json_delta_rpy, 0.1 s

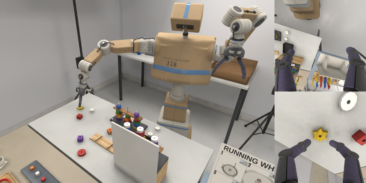R 330 -694 846, 12 -21 -97, 88 47 0, 46, tips 0 -32 146, 0 31 146. L 376 249 1238, 3 0 -100, -1 100 0, 126, tips 0 75 146, 0 -74 147. Base. Camera 1353 46 1630, -84 -24 -49, -28 96 1

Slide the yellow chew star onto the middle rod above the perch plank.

{"right": {"position": {"x": 0.4, "y": -0.1, "z": -6.4}, "grip": 0.37}}
